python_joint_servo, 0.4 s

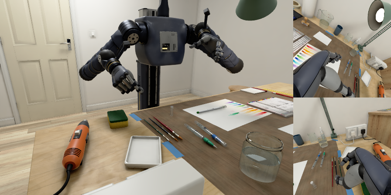R joints -34 39 35 138 54 -50 54, 415 -337 867, 45 57 -69, 85 -50 14, 18, tips 15 23 124, 15 69 125, 6 43 74, -10 40 66, -22 39 59. L joints 53 21 -53 143 24 -99 138, 427 -34 1009, 29 -86 -42, -87 -42 26, 96, tips 15 12 123, 21 -106 124, 4 -106 125, -13 -107 122, -28 -104 102. Torso joints 588. Camera 975 -616 1043, -83 46 -31, 48 88 0
right.servo_j([-0.593, 0.678, 0.612, 2.404, 0.934, -0.866, 0.940])
right.gripper.move(0.018)
right.move_thumb(0.015, 0.023, 0.124)
right.move_index(0.015, 0.069, 0.125)
right.move_middle(0.006, 0.043, 0.074)
right.move_ring(-0.010, 0.040, 0.066)
right.move_little(-0.022, 0.039, 0.059)
left.servo_j([0.929, 0.374, -0.922, 2.493, 0.415, -1.737, 2.401])
left.gripper.move(0.096)
left.move_thumb(0.015, 0.012, 0.123)
left.move_index(0.021, -0.106, 0.124)
left.move_middle(0.004, -0.106, 0.125)
left.move_ring(-0.013, -0.107, 0.122)
left.move_little(-0.028, -0.104, 0.102)
torso.move(0.588)

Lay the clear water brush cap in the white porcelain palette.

right.servo_j([-0.374, 0.764, 0.261, 2.371, 0.811, -0.972, 1.039])
right.gripper.move(0.021)
right.move_thumb(0.015, 0.021, 0.124)
right.move_index(0.015, 0.072, 0.125)
right.move_middle(0.007, 0.044, 0.075)
right.move_little(-0.021, 0.039, 0.059)
